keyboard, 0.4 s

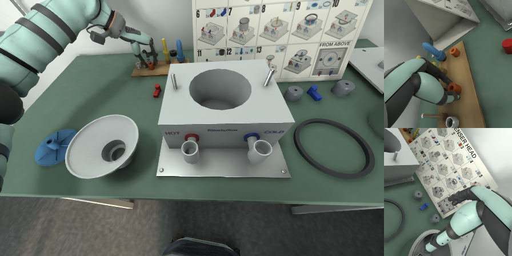R 350 64 165, 0 100 0, -29 0 96, 81, tips 13 -10 103, 18 89 104, 3 90 105. L -164 255 446, 0 100 0, -93 0 -38, 7, tips 13 -27 105, 13 -56 106, 5 -37 62. Base. Camera 284, -6 83 56, 100 7 0

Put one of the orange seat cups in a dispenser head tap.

L> x7 thumb 1 -11 -4 index 1 10 -3 middle 0 0 -3
